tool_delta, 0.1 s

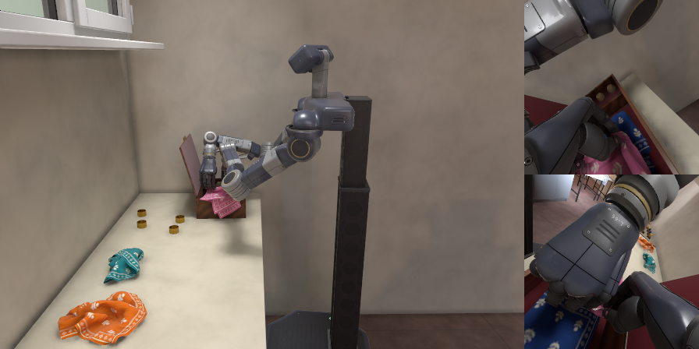R -237 617 1815, 0 100 -1, 2 -1 -100, 0, tips 17 36 123, 21 49 125, 4 43 124, -13 47 122, -28 49 110. L -138 617 1831, 0 100 1, 3 1 -100, 0, tips 15 -34 123, 21 -47 124, 5 -45 125, -13 -47 122, -28 -50 109. Base. Camera 1542, 0 29 96, 100 0 0

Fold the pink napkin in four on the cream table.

R500476515500500500500t503535481i497477488m501492495r500500500l500501500 L500476517501500500501t504466483i497521489m500509495r500500500l500500500 B500500500
